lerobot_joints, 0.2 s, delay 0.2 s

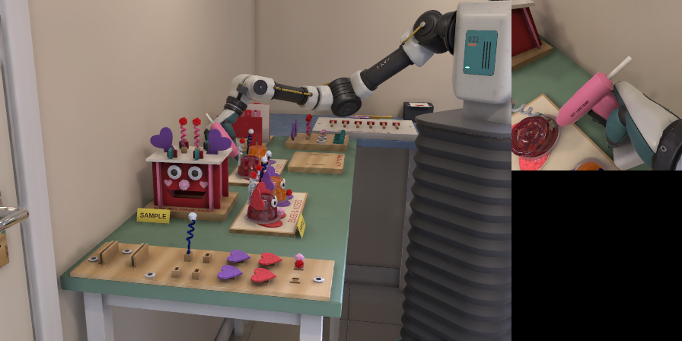R joints 22 47 79 50 -69 27, 519 -521 47, 5 36 -93, 87 -47 -14, 0, tips -27 19 108, 19 33 101, 5 36 103, -8 23 73, -19 24 86. Torso joints 360. Base. Camera 1346 811 434, -56 -78 -27, -81 58 0
{"j1.pos": 22.0, "j2.pos": 47.4, "j3.pos": 79.0, "j4.pos": 50.3, "j5.pos": -68.6, "j6.pos": 27.1, "grip.pos": 0, "thumb_x.pos": -27.1, "thumb_y.pos": 19.5, "thumb_z.pos": 108.5, "index_x.pos": 19.5, "index_y.pos": 32.6, "index_z.pos": 101.0, "middle_x.pos": 5.5, "middle_y.pos": 35.8, "middle_z.pos": 102.8, "ring_x.pos": -8.0, "ring_y.pos": 23.2, "ring_z.pos": 73.1, "little_x.pos": -18.9, "little_y.pos": 24.4, "little_z.pos": 85.9, "t1.pos": 360.0, "forward.pos": 0.0, "left.pos": 0.0, "turn_left.pos": 0.0}

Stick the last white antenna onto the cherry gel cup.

{"j1.pos": 21.7, "j2.pos": 55.9, "j3.pos": 88.9, "j4.pos": 58.8, "j5.pos": -73.5, "j6.pos": 33.5, "grip.pos": 0, "thumb_x.pos": -27.5, "thumb_y.pos": 19.2, "thumb_z.pos": 107.9, "index_x.pos": 19.4, "index_y.pos": 32.3, "index_z.pos": 100.8, "middle_x.pos": 5.5, "middle_y.pos": 35.7, "middle_z.pos": 102.6, "ring_x.pos": -7.7, "ring_y.pos": 24.2, "ring_z.pos": 67.3, "little_x.pos": -16.3, "little_y.pos": 23.0, "little_z.pos": 83.3, "t1.pos": 360.1, "forward.pos": -0.1, "left.pos": 0.1, "turn_left.pos": 0.0}
